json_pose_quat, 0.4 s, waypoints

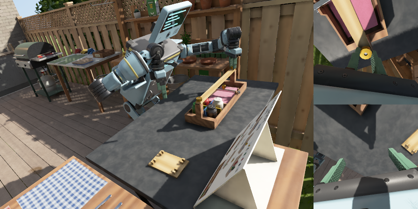R 388 -329 1014, 0 -1 -100, 77 -64 1, 110. L 541 239 963, -1 1 -100, -80 59 1, 27. Base. Camera 990 -1011 1425, -61 64 -47, 77 62 -17
{"right": {"position": [0.388, -0.329, 1.014], "rotation": [0.005, 0.905, 0.425, 0.000], "gripper": 0.110}, "left": {"position": [0.541, 0.239, 0.963], "rotation": [0.003, 0.450, -0.893, -0.006], "gripper": 0.027}, "base": [0.000, 0.000, 0.000]}

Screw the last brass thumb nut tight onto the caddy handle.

{"right": {"rotation": [0.000, 0.903, 0.429, 0.002]}, "left": {"position": [0.540, 0.239, 0.964], "rotation": [0.005, 0.142, -0.990, -0.006], "gripper": 0.024}}
